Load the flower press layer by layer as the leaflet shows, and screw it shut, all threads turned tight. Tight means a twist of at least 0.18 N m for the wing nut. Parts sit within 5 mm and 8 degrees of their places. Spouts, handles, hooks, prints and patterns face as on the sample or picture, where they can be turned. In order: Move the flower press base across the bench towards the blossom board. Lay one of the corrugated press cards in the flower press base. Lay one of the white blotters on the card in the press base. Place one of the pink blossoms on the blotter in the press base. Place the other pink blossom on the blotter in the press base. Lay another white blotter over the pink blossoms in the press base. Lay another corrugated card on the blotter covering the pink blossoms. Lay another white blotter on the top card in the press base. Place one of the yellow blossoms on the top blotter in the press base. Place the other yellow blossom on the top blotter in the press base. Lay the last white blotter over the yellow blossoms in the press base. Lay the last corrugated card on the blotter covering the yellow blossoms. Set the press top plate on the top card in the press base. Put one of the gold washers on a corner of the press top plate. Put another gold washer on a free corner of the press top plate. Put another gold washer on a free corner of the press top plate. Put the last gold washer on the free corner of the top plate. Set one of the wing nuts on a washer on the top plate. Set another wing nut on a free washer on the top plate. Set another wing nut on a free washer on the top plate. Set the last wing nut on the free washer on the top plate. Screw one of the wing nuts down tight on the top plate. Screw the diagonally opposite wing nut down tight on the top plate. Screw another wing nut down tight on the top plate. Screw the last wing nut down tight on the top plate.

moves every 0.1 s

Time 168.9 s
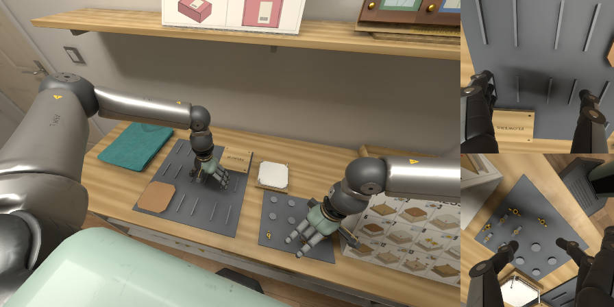C549 R569650295500600500418500442063t500459645i523602629m500539647r477601631e626539267 L475654346502600500403502525126t500581642i523420644m500420644r477421644e409550331 E519549

L434502485
L435501485
L435501486
L436500486500500500500
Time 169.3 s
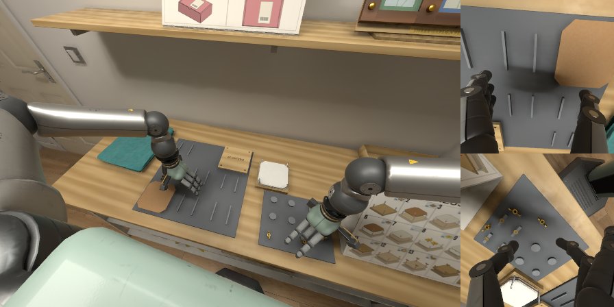C549 R570650295500600500418500442063t500459645i523602629m500539647r477601631e626539267 L449655341502600500403502525126t500581642i523420644m500420644r477421644e384552313 E519549

L442501487e459511451
L448502488500500500500
L462502490
L477500494
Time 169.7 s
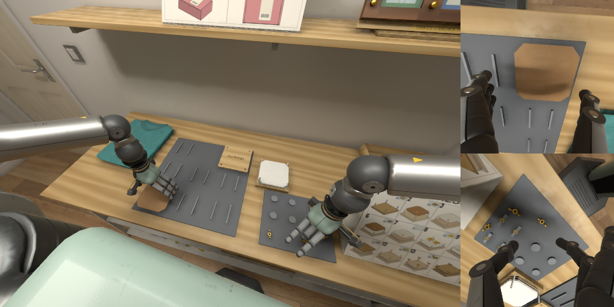C549 R570648295500600500418500442063t500459645i523602629m500539647r477601631e626538267 L425654336503600500403502525126t500581642i523420644m500420644r477421644e370554293 E519549

L488501497
hold
hold
hold
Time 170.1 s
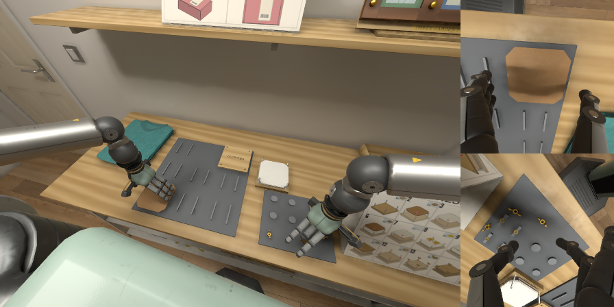C549 R570648295500600500418500442063t500459645i523602629m500539647r477601631e626538267 L420655335502600500403502525126t500581642i523420644m500420644r477421644e368555290 E519549

hold
hold
L502498499
L503498499
hold
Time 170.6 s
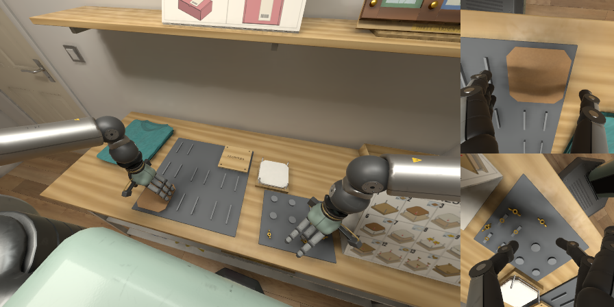C549 R570648295500600500418500442063t500459645i523602629m500539647r477601631e626538267 L420655335502600500403502525126t500581642i523420644m500420644r477421644e369555291 E519549

hold
hold
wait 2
L501505499
L501512500
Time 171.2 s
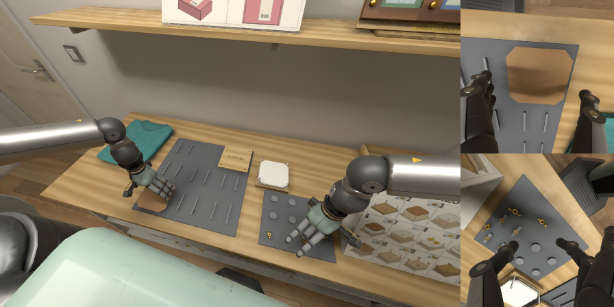C549 R570648295500600500418500442063t500459645i523602629m500539647r477601631e626538267 L421656335502600500403502525126t500581642i523420644m500420644r477421644e369555291 E519549

L501517501500499500500
L501519500
L501516499501499501500
L501512499
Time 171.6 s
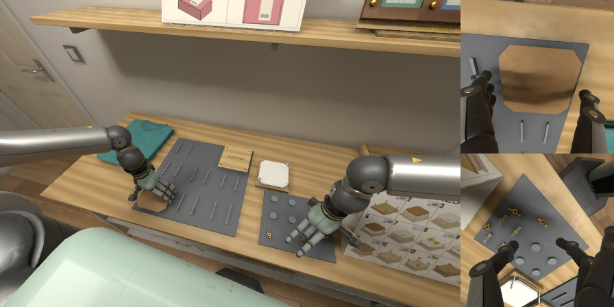C549 R570648295500600500418500442063t500459645i523602629m500539647r477601631e626538267 L421664336501600500403501523126t500581642i523420644m500420644r477421644e371556295 E519549

L500511499
L500509499
L500505499
L501500499
